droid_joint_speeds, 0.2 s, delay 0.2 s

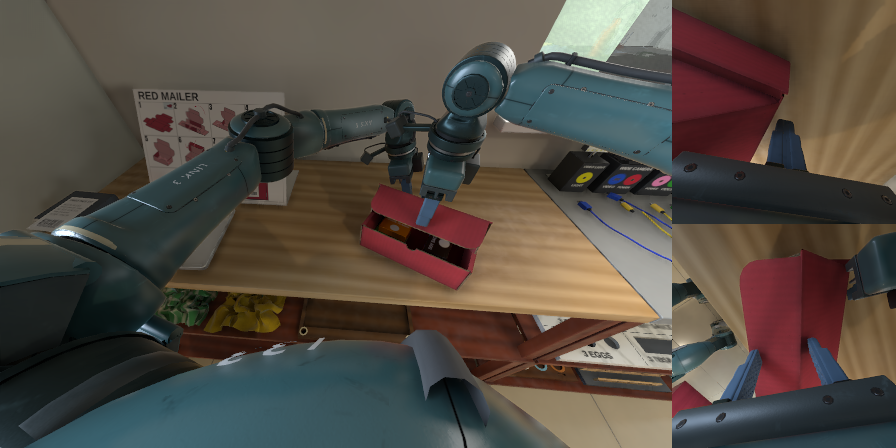R joints 100 18 -87 94 93 -93 -14, 459 -18 171, 12 1 -99, 99 0 12, 60. L joints 90 5 -97 41 -68 74 -60, 617 14 68, 0 -34 -94, 100 -2 1, 0. Torso joints 368. Base. Head 21 46. Camera 105 28 447, 65 25 -72, 35 -94 0

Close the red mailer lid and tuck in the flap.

[0.15, -0.12, -0.30, 0.31, -0.47, 0.20, 1.16, 0.54, -0.20, 0.25, 0.31, 0.29, 0.21, -0.18, -0.75, 1.00, 0.002, 0.000, 0.000, 0.00, 0.00, 0.00]
